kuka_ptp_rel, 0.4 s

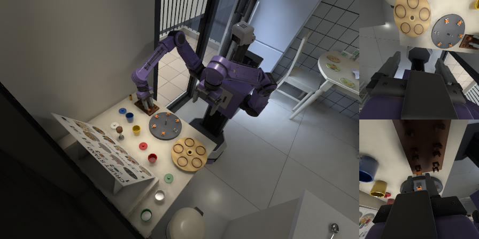R joints 153 23 7 91 18 -78 106, 527 -257 64, -2 34 -94, -100 -7 0, 33. L joints 157 -1 35 53 39 -137 80, 482 82 323, 0 0 -100, 0 -100 0, 94. Torso joints 513. Base. Camera 1000 298 885, -52 -33 -79, -67 73 14

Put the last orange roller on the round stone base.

R: PTP_REL {A1 -1.00, A2 0.17, A3 -0.17, A4 0.60, A5 -0.71, A6 1.89, A7 -1.18}
L: PTP_REL {A1 -0.06, A2 -0.08, A3 0.01, A4 -0.12, A5 0.07, A6 -0.09, A7 0.08}
